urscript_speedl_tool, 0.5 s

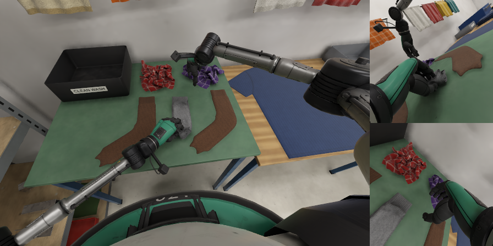R 37 437 548, 1 100 0, -23 0 97, 55, tips 15 12 124, 21 82 125, 4 82 125, -13 82 121, -27 84 110. L -25 540 329, 39 78 50, -48 63 -61, 17, tips 15 -30 124, 21 -61 126, 4 -63 125, -12 -60 122, -28 -61 109. Base. Head -9 54. Camera 1424, 0 82 57, 100 0 0

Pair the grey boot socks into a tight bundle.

speedl(in_tool([0.000, 0.000, 0.000, 0.00, 0.00, 0.00]), a=5) # right
rq_move(107) # right
set_thumb([0.000, 0.000, 0.000]) # right
set_index([0.000, 0.000, 0.000]) # right
set_middle([0.000, 0.000, 0.000]) # right
set_ring([0.000, 0.000, 0.000]) # right
set_little([0.000, 0.000, 0.000]) # right
speedl(in_tool([0.000, -0.003, 0.000, 0.01, 0.00, 0.01]), a=5) # left
rq_move(255) # left
set_thumb([0.002, -0.031, -0.009]) # left
set_index([-0.002, 0.020, -0.007]) # left
set_middle([0.000, 0.011, -0.003]) # left
set_ring([0.000, 0.013, 0.001]) # left
set_little([0.000, 0.010, 0.000]) # left
set_base([0.000, 0.000, 0.000])
set_head([0.00, 0.00])
